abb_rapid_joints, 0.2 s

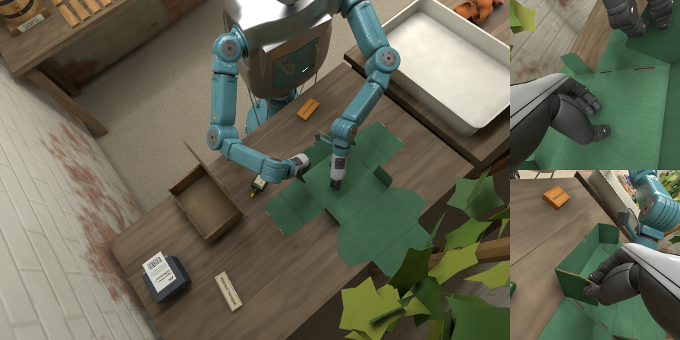R joints 59 34 -27 87 84 -100 -65, 528 -215 867, 7 1 -100, -14 99 0, 0, tips 16 40 124, 21 51 126, 4 52 124. L joints 84 0 -86 66 48 -57 43, 597 -102 797, 0 0 -100, -85 53 0, 28, tips 15 -26 124, 21 -69 125, 4 -69 125. Torso joints 212. Base. Camera 855 -440 1927, -36 8 -93, 48 87 -11
T_ROB_R: MoveAbsJ [59.1,34.1,-26.6,87.4,84.3,-100.3,-64.8], vmax, fine, tool0;
T_ROB_R: g_MoveTo 0.0;
T_ROB_R: Set_thumb [16.5,40.1,123.9];
T_ROB_R: Set_index [21.5,51.3,125.9];
T_ROB_R: Set_middle [3.7,52.2,124.5];
T_ROB_L: MoveAbsJ [84.3,-0.5,-86.0,66.2,48.0,-57.2,42.7], vmax, fine, tool0;
T_ROB_L: g_MoveTo 28.1;
T_ROB_L: Set_thumb [15.5,-25.6,123.8];
T_ROB_L: Set_index [21.1,-68.6,125.0];
T_ROB_L: Set_middle [4.3,-68.8,125.0];
Set_torso [211.8];
Set_base [0.0,0.0,0.0];

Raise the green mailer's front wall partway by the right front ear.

T_ROB_R: MoveAbsJ [62.9,31.0,-28.6,78.6,81.8,-99.2,-69.8], vmax, fine, tool0;
T_ROB_R: Set_thumb [20.3,74.8,104.4];
T_ROB_R: Set_index [18.1,24.8,111.5];
T_ROB_R: Set_middle [4.9,42.5,118.8];
T_ROB_L: MoveAbsJ [83.6,-1.4,-86.5,64.2,48.9,-57.0,41.4], vmax, fine, tool0;
T_ROB_L: g_MoveTo 32.2;
T_ROB_L: Set_thumb [15.3,-25.0,124.2];
T_ROB_L: Set_index [22.1,-71.4,127.0];
T_ROB_L: Set_middle [3.5,-72.3,126.0];
Set_torso [210.8];
Set_base [0.1,0.0,0.0];
